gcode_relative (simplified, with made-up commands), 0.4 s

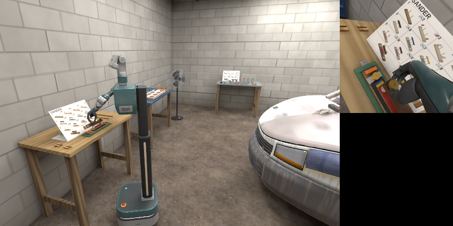R 395 -231 112, -1 1 -100, 100 2 -1, 18, tips 16 31 124, 24 66 126, 5 63 125, -10 43 56, -22 42 51. Base. Camera -141 1486 768, -12 -94 -33, -99 12 0

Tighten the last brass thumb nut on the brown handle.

G91 G1 X-0.3 Y1.2 Z-0.5 A0.2 B-0.2 C-45.8 S3.7
